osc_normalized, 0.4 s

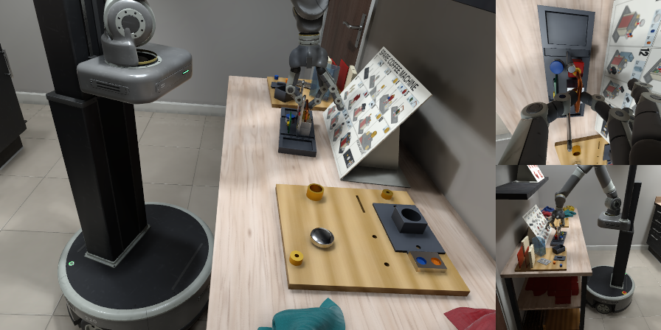R 513 234 914, 15 -3 -99, 96 23 14, 1, tips 0 -13 175, 30 96 176, 0 12 177, -30 99 175. Base. Camera 642 -781 1329, -24 80 -55, 94 34 8

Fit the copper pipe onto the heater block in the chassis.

[-0.003, 0.009, -0.007, -0.025, -0.015, 0.013, 1.00, 0.000, 0.000, 0.000, 0.000, 0.000, 0.000, 0.000, 0.000, 0.000, 0.000, 0.000, 0.000, 0.000, 0.000, 0.000]
